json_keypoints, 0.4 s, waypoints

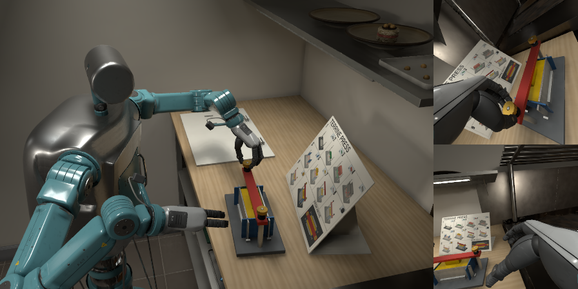R 423 -298 274, 23 74 -63, 97 -19 12, 78, tips 15 -1 126, 24 90 125, 6 94 125. L 507 134 163, 0 1 -100, -91 42 0, 24, tips 15 -27 124, 24 -66 125, 6 -66 125. Base. Camera 545 -1025 893, -11 86 -50, 99 12 0
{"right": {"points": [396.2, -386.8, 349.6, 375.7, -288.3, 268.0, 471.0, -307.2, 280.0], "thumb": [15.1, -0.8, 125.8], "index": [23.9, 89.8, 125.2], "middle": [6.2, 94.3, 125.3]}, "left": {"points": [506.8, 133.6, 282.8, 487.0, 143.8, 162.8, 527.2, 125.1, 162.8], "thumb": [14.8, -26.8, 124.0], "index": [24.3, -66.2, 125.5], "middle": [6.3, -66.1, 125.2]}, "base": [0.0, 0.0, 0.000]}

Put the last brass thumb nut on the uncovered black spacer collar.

{"right": {"points": [398.5, -375.7, 351.5, 395.0, -288.5, 261.9, 461.7, -289.7, 286.1], "thumb": [15.3, 11.7, 124.2], "index": [23.9, 76.8, 125.4], "middle": [6.1, 74.7, 125.3]}, "left": {"points": [506.7, 133.6, 281.1, 484.6, 144.0, 161.0, 529.6, 124.9, 161.1], "thumb": [14.7, -24.5, 124.1], "index": [24.0, -67.6, 125.5], "middle": [6.4, -67.4, 125.4]}, "base": [0.2, -0.5, 0.000]}
